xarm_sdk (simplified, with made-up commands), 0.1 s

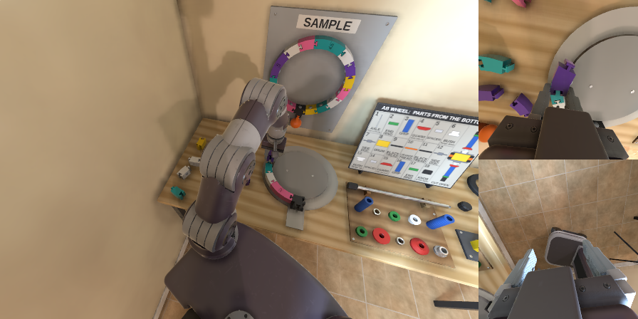R 197 -383 835, 0 0 -100, -90 -43 0, 94. L 487 268 804, 0 0 -100, 39 -92 0, 32. Base. Head 40 54. Camera -2 47 1496, 45 38 -81, 64 -77 0
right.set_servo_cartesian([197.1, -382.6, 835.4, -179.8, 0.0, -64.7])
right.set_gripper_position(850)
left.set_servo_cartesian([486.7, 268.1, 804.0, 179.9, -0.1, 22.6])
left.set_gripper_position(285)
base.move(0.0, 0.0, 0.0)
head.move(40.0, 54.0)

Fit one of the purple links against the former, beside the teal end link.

right.set_servo_cartesian([197.2, -382.6, 835.4, -179.7, 0.0, -64.7])
left.set_servo_cartesian([484.3, 267.1, 801.7, 179.9, -0.1, 22.6])
left.set_gripper_position(196)
base.move(0.0, -0.2, 0.0)
head.move(39.8, 54.0)
